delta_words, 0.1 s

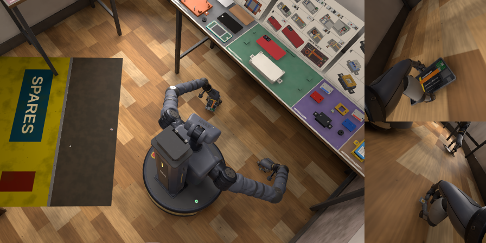R 647 2146 578, -4 100 -3, -63 0 78, 3, tips 18 33 106, 18 59 107, 7 43 69, -10 41 62, -21 40 56. L 317 2139 1101, 0 100 -2, -92 0 39, 73, tips 16 -6 125, 24 -94 126, 7 -94 125, -10 -43 56, -22 -42 51. Base. Camera 2164, 3 92 40, 100 -4 0

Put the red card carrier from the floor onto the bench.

R right 0 tipaway 0 close 2t500500499i500499499m500500501r500500500l500500500 L up 1 close 15t501483500i500508501m500508500r500500500l500500500 B500500500
